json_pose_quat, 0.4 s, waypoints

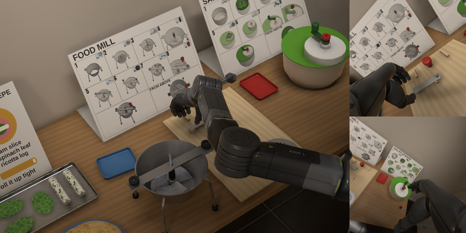R 436 -10 442, 0 0 -100, 100 0 0, 96, tips 15 -12 123, 21 106 124, 4 106 125, -13 107 122, -28 104 102. L 635 429 78, 0 0 -100, -98 -18 0, 38, tips 15 -20 124, 21 -73 125, 4 -73 125, -12 -74 121, -28 -76 110. Base. Camera -566 945 1350, 67 -26 -70, -41 -91 -6
{"right": {"position": [0.436, -0.010, 0.442], "rotation": [0.000, 0.707, 0.707, -0.001], "gripper": 0.096, "thumb": [0.015, -0.012, 0.123], "index": [0.021, 0.106, 0.124], "middle": [0.004, 0.106, 0.125], "ring": [-0.013, 0.107, 0.122], "little": [-0.028, 0.104, 0.102]}, "left": {"position": [0.635, 0.429, 0.078], "rotation": [0.002, -0.767, 0.642, 0.001], "gripper": 0.038, "thumb": [0.015, -0.020, 0.124], "index": [0.021, -0.073, 0.125], "middle": [0.004, -0.073, 0.125], "ring": [-0.012, -0.074, 0.121], "little": [-0.028, -0.076, 0.110]}, "base": [0.000, 0.000, 0.000]}

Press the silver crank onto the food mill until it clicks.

{"right": {"rotation": [0.001, 0.707, 0.707, -0.001]}, "left": {"position": [0.635, 0.430, 0.060], "gripper": 0.033, "thumb": [0.015, -0.024, 0.124], "index": [0.021, -0.071, 0.125], "middle": [0.004, -0.072, 0.125], "ring": [-0.012, -0.072, 0.121], "little": [-0.028, -0.074, 0.110]}}
